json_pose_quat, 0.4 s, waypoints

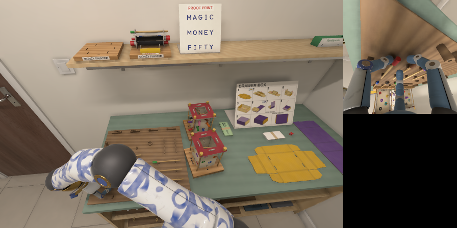R 322 442 830, 29 -35 -89, 95 6 29, 36, tips 0 -25 146, 22 13 147, -23 13 147. Base. Head -2 43. Camera 22 148 1564, 73 -2 -68, -3 -100 0
{"arm": {"position": [0.322, 0.442, 0.830], "rotation": [0.232, 0.685, 0.690, -0.019], "gripper": 0.036, "thumb": [0.000, -0.025, 0.146], "index": [0.022, 0.013, 0.147], "middle": [-0.023, 0.013, 0.147]}, "base": [0.000, 0.000, 0.000], "head": [-0.029, 0.753]}

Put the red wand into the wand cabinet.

{"arm": {"position": [0.323, 0.442, 0.828], "rotation": [0.231, 0.685, 0.691, -0.018], "gripper": 0.026, "thumb": [0.000, -0.022, 0.147], "index": [0.018, 0.011, 0.147], "middle": [-0.018, 0.010, 0.147]}, "head": [-0.030, 0.753]}
